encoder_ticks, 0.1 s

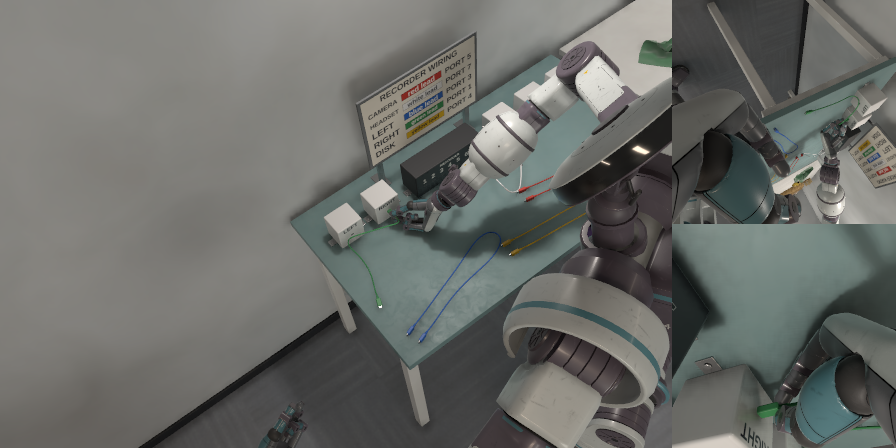R joints 69 58 -104 102 8 -24 -90, 674 -262 44, 95 27 -17, -22 18 -96, 0, tips 18 51 151, 25 71 155, 9 56 78. L joints 34 66 -46 71 152 -86 63, 537 434 216, -4 -91 41, -3 41 91, 11, tips 21 -36 153, 23 -80 155, 9 -54 93. Torso joints 552. Base. Camera -31 666 1560, 45 -43 -79, -83 -52 -19
2838,2705,866,3206,2139,1777,1027,0,18,51,151,25,71,155,9,56,78,2439,2803,1523,2859,3778,1065,2760,11,21,-36,153,23,-80,155,9,-54,93,552,0,0,2048

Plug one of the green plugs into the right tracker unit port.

2840,2703,868,3195,2139,1780,1026,0,23,62,148,27,54,149,9,55,79,2440,2801,1522,2857,3776,1065,2761,11,21,-36,153,23,-80,155,9,-54,92,553,0,0,2048
